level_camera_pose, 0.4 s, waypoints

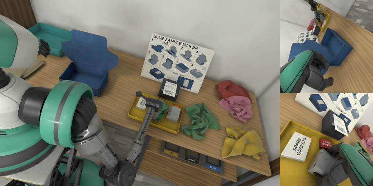R 204 828 591, 0 100 0, 61 0 80, 75, tips 15 1 125, 21 92 126, 4 91 125, -12 91 121, -27 83 111. L -467 665 814, 13 88 46, -97 0 26, 31, tips 15 -24 124, 21 -70 125, 4 -70 125, -13 -70 122, -27 -72 109. Base. Camera 854, 10 75 66, 99 -14 0
R551707398500600500561500580075t500500500i500500500m500500500r500500500l500500500 L383666453513588546403500526031t500500500i500500500m500500500r500500500l500500500 B500500500

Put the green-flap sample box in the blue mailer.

R551707398500600500561500580064t500504500i500493500m500492500r500492500l499503499 Lr500501500
